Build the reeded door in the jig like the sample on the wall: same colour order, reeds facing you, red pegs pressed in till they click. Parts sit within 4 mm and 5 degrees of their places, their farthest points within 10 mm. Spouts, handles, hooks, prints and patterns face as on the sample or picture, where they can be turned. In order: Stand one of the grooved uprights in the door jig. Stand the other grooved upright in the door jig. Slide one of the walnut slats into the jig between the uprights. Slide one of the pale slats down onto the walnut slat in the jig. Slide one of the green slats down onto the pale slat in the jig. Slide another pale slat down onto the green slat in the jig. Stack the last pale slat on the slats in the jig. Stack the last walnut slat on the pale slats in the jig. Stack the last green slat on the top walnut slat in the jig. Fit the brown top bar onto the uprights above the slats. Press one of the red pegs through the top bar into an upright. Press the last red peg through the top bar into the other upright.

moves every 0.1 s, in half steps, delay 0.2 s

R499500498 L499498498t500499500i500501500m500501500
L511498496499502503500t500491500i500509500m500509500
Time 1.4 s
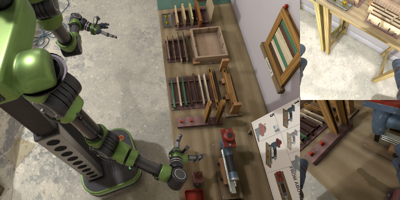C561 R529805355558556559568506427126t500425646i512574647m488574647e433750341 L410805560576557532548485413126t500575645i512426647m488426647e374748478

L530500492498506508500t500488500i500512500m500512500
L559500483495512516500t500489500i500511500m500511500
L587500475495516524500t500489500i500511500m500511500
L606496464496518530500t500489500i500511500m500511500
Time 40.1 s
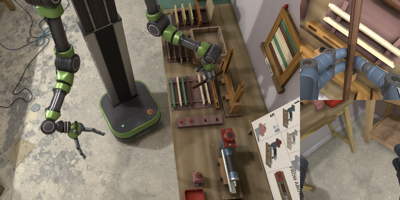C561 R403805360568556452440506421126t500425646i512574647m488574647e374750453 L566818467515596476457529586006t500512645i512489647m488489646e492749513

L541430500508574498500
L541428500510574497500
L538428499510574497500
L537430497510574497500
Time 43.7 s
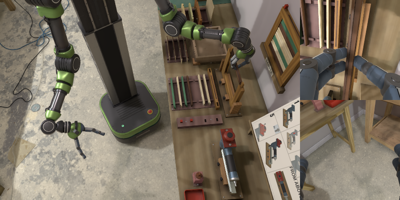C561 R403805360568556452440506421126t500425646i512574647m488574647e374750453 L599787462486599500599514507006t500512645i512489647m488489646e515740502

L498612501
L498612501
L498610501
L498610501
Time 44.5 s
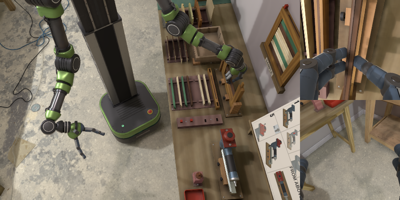C561 R403805360568556452440506421126t500425646i512574647m488574647e374750453 L599824462486599500599514508006t500512645i512489647m488489646e518738501

hold
hold
hold
L497498504
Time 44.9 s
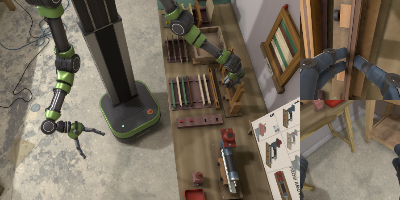C561 R403805360568556452440506421126t500425646i512574647m488574647e374750453 L599833462486599500599514507006t500512645i512489647m488489646e523734498

hold
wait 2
L498498501t500485493i500515493m500512495
Lt500495498i500505498m500504499
Lt500501500i500499500m500499500
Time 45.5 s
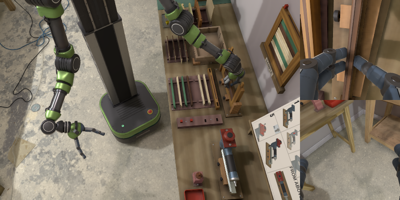C561 R403805360568556452440506421126t500425646i512574647m488574647e374750453 L599833462486599500599514507006t500512645i512489647m488489646e523734498

Lt500502500i500498500m500498500
Lt500503500i500497500m500497500
Lt500503500i500497500m500497500
Lm500497500
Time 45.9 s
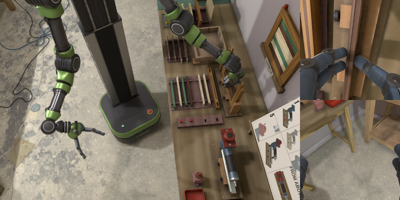C561 R403805360568556452440506421126t500425646i512574647m488574647e374750453 L599833462486599500599514507010t500515645i512487647m488487647e523734498

Li500497500
L499496503t500501500
L499484503
L498472501
L495456503498494501500
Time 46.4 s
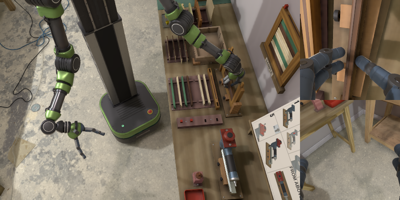C561 R403805360568556452440506421126t500425646i512574647m488574647e374750453 L599833462486599500599514507016t500517645i512484647m488484647e523734498

L490448503498486501500
L482456505498468501500
L473474506498452501500
L467494507497438502500
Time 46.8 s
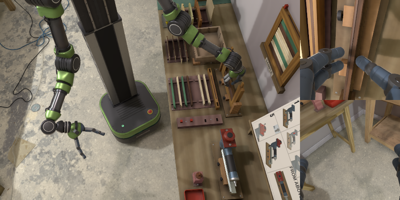C561 R403805360568556452440506421126t500425646i512574647m488574647e374750453 L599827462486599499599514510017t500518645i512483647m488484647e519737500

L464504506497432502500
L463510507497428502500
L463512507497428502500
L463512507497426502500
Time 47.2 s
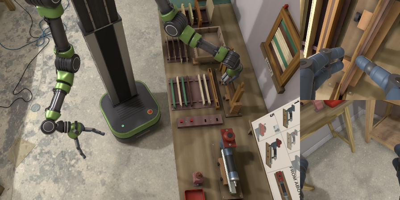C561 R403805360568556452440506421126t500425646i512574647m488574647e374750453 L594825463486599493591515539017t500518645i512483647m488484647e515740501

L464510506497426502500
L464510506498426501500
L464510506497428499500
L464510506497428499500
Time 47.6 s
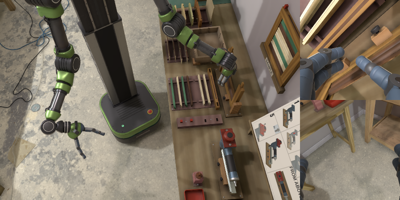C561 R403805360568556452440506421126t500425646i512574647m488574647e374750453 L589827463490598486567517572017t500518645i512483647m488484647e512741501

L464508506496428500500
L466508505497428502500
L466508505497426502500
L465508503497426502500
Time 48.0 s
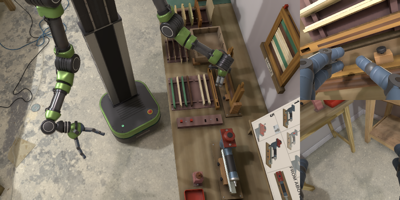C561 R403805360568556452440506421126t500425646i512574647m488574647e374750453 L583829464497598481532518593017t500518645i512483647m488484647e510742502

L467508502497426502500
L467506502497428502500
L467506502497428499500
L467504502497428499500
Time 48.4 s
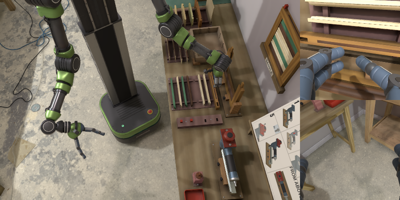C561 R403805360568556452440506421126t500425646i512574647m488574647e374750453 L578830464505598480492521598017t500518645i512483647m488484647e508743503

L465504503497428499500
L465504503496428500500
L465504503496426500500
L465504503496426500500
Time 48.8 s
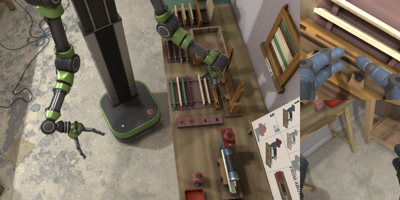C561 R403805360568556452440506421126t500425646i512574647m488574647e374750453 L573831464513597482453522586017t500518645i512483647m488484647e505744504

L467502502497426499500
L465502503497428499500
L463500504497428499500
L463500503496428497500
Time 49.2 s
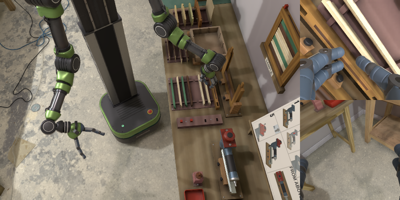C561 R403805360568556452440506421126t500425646i512574647m488574647e374750453 L567832464520597487423524559017t500518645i512483647m488484647e501746507

L463502503496428497500
L467512502497432499500
L471522502497442499500
L479530503497458499500
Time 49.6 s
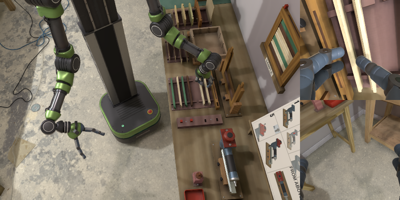C561 R403805360568556452440506421126t500425646i512574647m488574647e374750453 L561832465525597495406526523017t500518645i512483647m488484647e496748510

L488532502499476498500
L495522503
L499512503500496500500
hold
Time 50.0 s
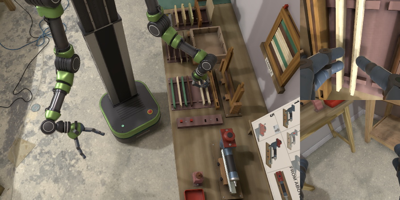C561 R402805360568556452440506421126t500425646i512574647m488574647e374750453 L558836465526596502404526496017t500518645i512483647m488484647e493749511

hold
hold
hold
hold
hold
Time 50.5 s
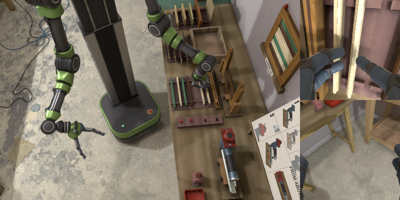C561 R403805360568556452440506421126t500425646i512574647m488574647e374750453 L558838465526596502404526494017t500518645i512483647m488484647e494749511

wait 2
L500508500498500501500t500499500i500503499m500501500
L500518500t500495498i500505498m500504499
L500528500499500503500t500499500i500502500m500501500
L500532500t500496499i500504499m500504499
L498528501t500502501i500499500m500499500
L497522502498500501500t500501501i500499500
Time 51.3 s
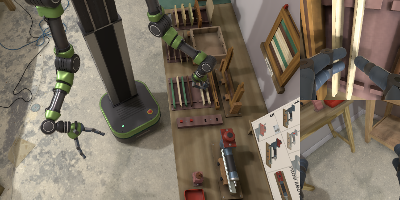C561 R402805360568556452440506421126t500425646i512574647m488574647e374750453 L558841465526597502404526494012t500515644i512486646m488486646e495748510

L497514502m500499501
hold
hold
hold
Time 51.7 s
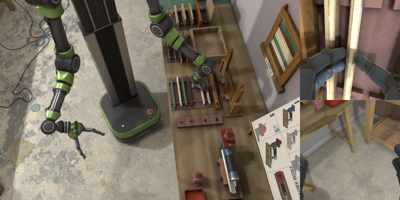C561 R403805360568556452440506421126t500425646i512574647m488574647e374750453 L557845465525597501403525494013t500516645i512486646m488485646e497748509

hold
L500498500t500495500i500504501m500506500
hold
Lt500495500i500505500m500506500
Lt500496498i500503498m500504498
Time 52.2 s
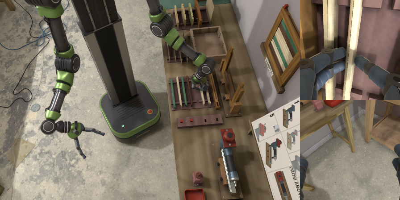C561 R403805360568556452440506421126t500425646i512574647m488574647e374750453 L557845464525597501403525494010t500514646i512487647m488487647e497748509

Lt500488494i500509495m500510495
Lt500481490i500514493m500515492
L499492503t500479489i500516493m500517492
L498482501
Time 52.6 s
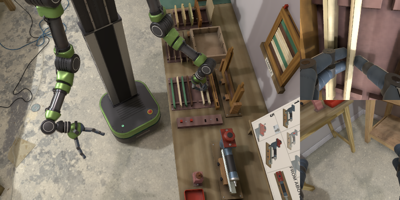C561 R403805360568556452440506421126t500425646i512574647m488574647e374750453 L557845464525597501403525494007t500513645i512489646m488489647e497748509

L497462502500502500500
L498442501500508500500
L503432501502520499500
L511436503503538496500
